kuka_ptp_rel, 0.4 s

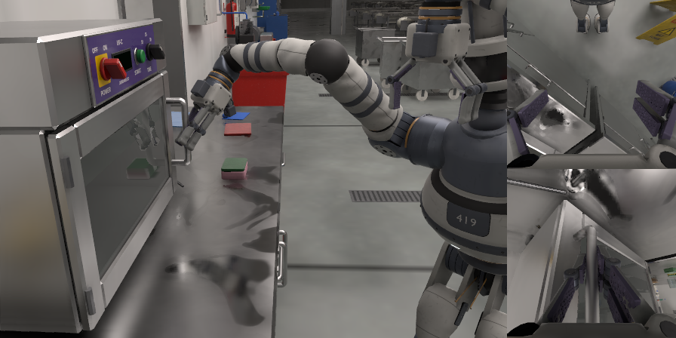R joints 153 1 -84 92 91 -85 -93, 446 -519 160, 68 1 -74, -1 100 1, 15. L joints 165 6 94 72 -39 -111 78, 281 -9 275, 0 0 -100, 0 100 0, 120. Torso joints 383. Camera 997 373 465, -61 -71 -35, -76 65 -2

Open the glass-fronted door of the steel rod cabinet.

R: PTP_REL {A1 1.33, A2 -2.13, A3 -0.17, A4 4.15, A5 -1.13, A6 -1.09, A7 -3.07}
R: GRIP(0.1)
L: PTP_REL {A1 0.05, A2 0.15, A3 0.04, A4 0.21, A5 0.06, A6 0.04, A7 0.09}
